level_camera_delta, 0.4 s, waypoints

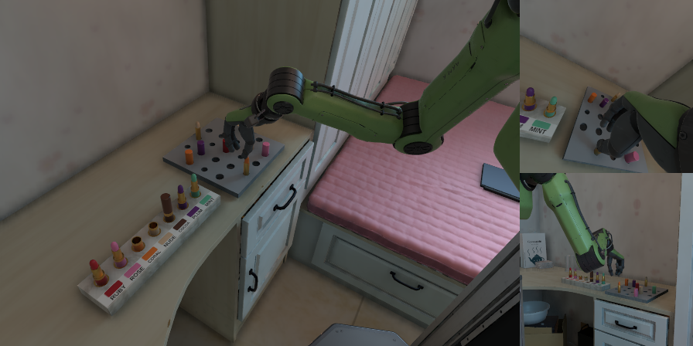R -17 486 620, -1 100 -1, -69 0 73, 21, tips 15 29 124, 24 65 125, 7 65 125, -10 40 66. Camera 601, 4 67 74, 100 -6 0

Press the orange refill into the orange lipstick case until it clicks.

R520523525500509499499t500500500i500500500m500500500r500500499
